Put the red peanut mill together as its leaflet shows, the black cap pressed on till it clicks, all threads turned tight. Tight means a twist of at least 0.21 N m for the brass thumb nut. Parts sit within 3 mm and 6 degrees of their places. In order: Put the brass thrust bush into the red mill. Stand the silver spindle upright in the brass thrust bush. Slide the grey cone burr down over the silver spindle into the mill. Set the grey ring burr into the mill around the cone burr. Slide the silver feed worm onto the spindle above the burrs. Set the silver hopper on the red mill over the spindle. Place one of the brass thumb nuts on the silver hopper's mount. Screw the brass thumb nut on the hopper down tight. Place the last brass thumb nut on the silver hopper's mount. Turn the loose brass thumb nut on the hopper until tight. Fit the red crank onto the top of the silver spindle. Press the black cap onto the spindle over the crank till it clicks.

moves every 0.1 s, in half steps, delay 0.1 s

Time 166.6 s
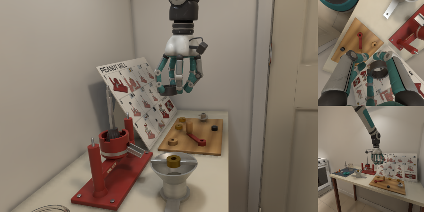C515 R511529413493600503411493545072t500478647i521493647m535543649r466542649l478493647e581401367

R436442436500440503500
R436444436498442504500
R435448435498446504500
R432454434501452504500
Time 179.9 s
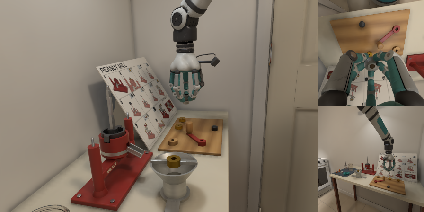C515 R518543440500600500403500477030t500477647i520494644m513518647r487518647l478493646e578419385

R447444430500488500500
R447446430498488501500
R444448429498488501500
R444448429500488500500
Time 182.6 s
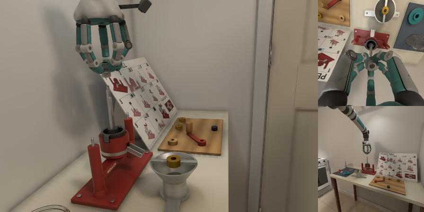C515 R468509378500600501412500453030t500477647i520494645m513519647r486518647l478493646e562414352

R501512504485498495500
R501524507475498490500
R500528506481498493500
R503524503492498497500
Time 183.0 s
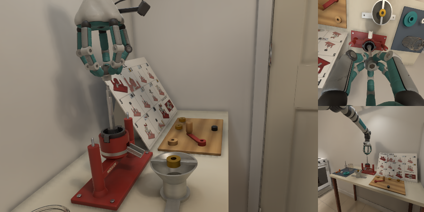C515 R468512379504599490412499452030t500477647i520494645m512519647r486518646l478493646e559420355

R504522499497500500500
R503526497
R502540499m494494496r504492496l507504497
R502550499
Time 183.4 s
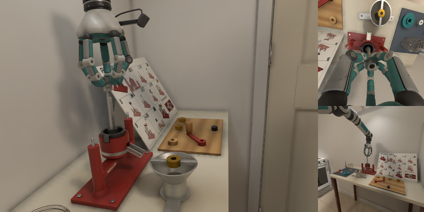C515 R468518379505599486412498452030t500477647i520494645m512519647r486518646l478493646e557425357

R503552500
R503548500
R503534500
R502520499
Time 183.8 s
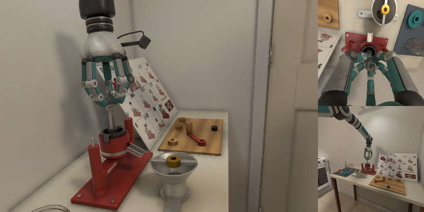C515 R468529379505599486413498452030t500477647i520494645m512519647r486518646l478493646e555430358

R502514499
R503514497
R503518500
R503522500
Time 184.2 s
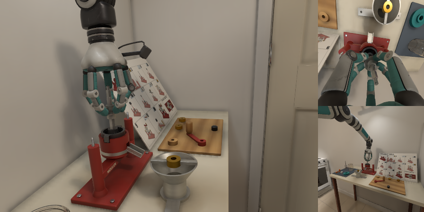C515 R468533379505599486413498452030t500477647i520494645m512519647r486518646l478493646e554432358

R503524500
R502522499
R502512499
R502502499
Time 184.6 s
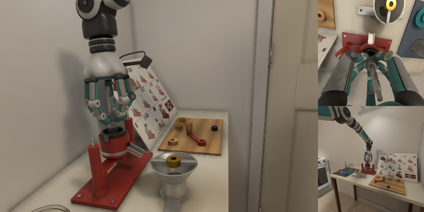C515 R468540379505599486413498452030t500477647i520494645m512519647r486518646l478493646e553435358

hold
Ri500498500r505492496l506505496
Rt500506497m496495497r503494497l505504497
Rt500502499i500499500m499498499r501498499l502501499
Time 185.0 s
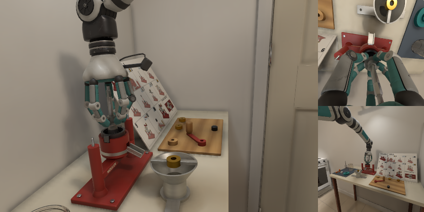C515 R468540379505599486413498452030t500477647i520494645m513519647r486518646l478493646e553435358

R503496500t500499500i500500501m500501500r499500500l500499500
R503494500i501500500r499501500l499499500
R503490500t500499500m500501500r499501500
R503472500t500499500i502499500l499500500
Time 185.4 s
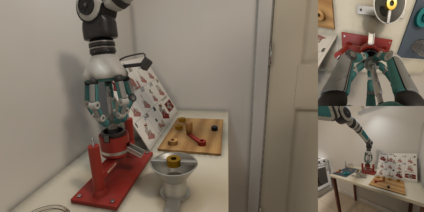C515 R468540379505599486413498452033t500475647i520494645m513520648r485519646l477492646e553435358

R502452499t500497500i504499501m502502500r498503500l497499500
R502440499t500494500i507497501m505506499r496506500l493498500
R504434499t500492499i511496501m508509498r494509500l490497500
R504434499t500490499i513495501m508509499r494510500l489497500
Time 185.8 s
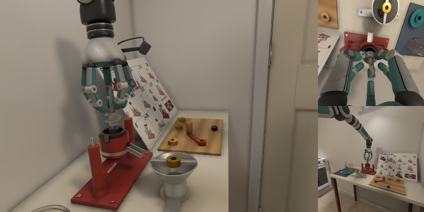C515 R468531379505599486412498452039t500472647i524493645m515523647r483522646l474491646e555430358

R504434499t500490499i513495501m507509500r494510500l489497500
R512436492500496500500t500489500i512496500m506508500r494509500l489497500
R527444485501488502500t500489500i512496500m506508500r493509500l489496500
R550468469503476503500t500489500i512496500m506509500r493510500l489496500
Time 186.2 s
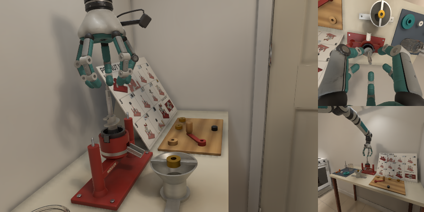C515 R470516378505599487414498450069t500458647i540487646m525534646r475534646l459487646e558423356

R571498457502464506500t500489500i512496500m507509500r493510500l489496500
R580526452504450507500t500489500i512496500m507510500r493510500l488496500
R580544452507440508500t500489500i511496500m507510500r493510500l488496500
R574558454507438508500t500489500i511496500m507509500r493509500l489496500
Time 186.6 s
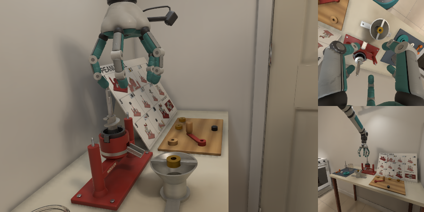C515 R485517369503600491434496425096t500444647i554482647m533545647r467546647l446482647e568407351

R570568458507436508500i507498500r496506500l493498500
R562578465507438505500i503499500l497499500
R552584471507446505500
R537582478505458503500
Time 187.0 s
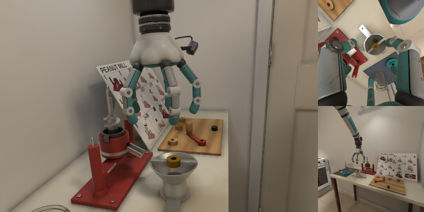C515 R499534360501600498476498403114t500435647i562480647m538552647r462553647l438480647e572401346

R525572486504472502500
R513550494501486502500
R506528498
hold
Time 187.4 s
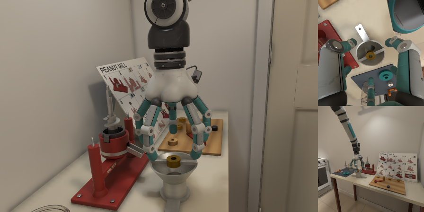C515 R503548357500600500495500400114t500435647i562480647m538552646r462553647l438480647e567406345

R501500502
hold
hold
R500520500500498500500
R500542500500496500500
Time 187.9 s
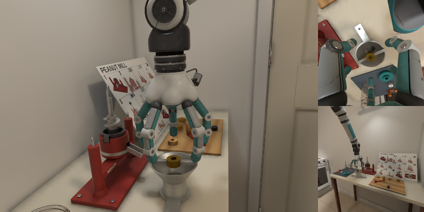C515 R503548357500600500494500400114t500435647i562480647m538552646r462553647l438480647e566407345

R500552500
R501550502
R501546502
R503540500
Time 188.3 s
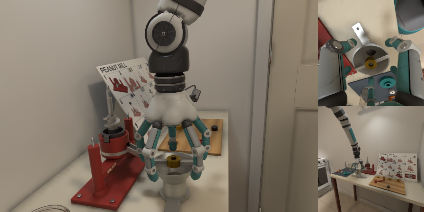C515 R503559357500600500496500400114t500435647i562480647m538552646r462553647l438480647e561414346

R503530500
R501522502
R501512502
hold
